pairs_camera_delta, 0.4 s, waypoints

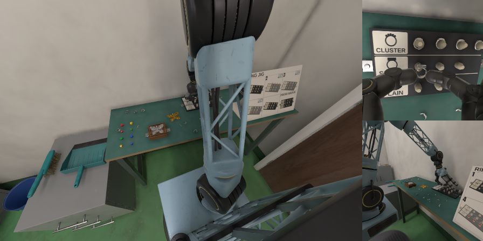R 109 -164 888, 13 44 89, 95 -31 2, 13, tips 0 -21 158, 30 116 165, 0 15 160, -30 111 167. Camera 625, 0 -64 -77

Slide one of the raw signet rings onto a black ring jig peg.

position x=-1 y=+11 z=+17 rotation rx=+0.1 ry=+0.0 rz=+0.0 grip=-3 thumb thumb_x=+0 thumb_y=+2 thumb_z=-1 index index_x=+0 index_y=+4 index_z=-4 middle middle_x=+0 middle_y=-1 middle_z=-1 ring ring_x=+0 ring_y=+6 ring_z=-4
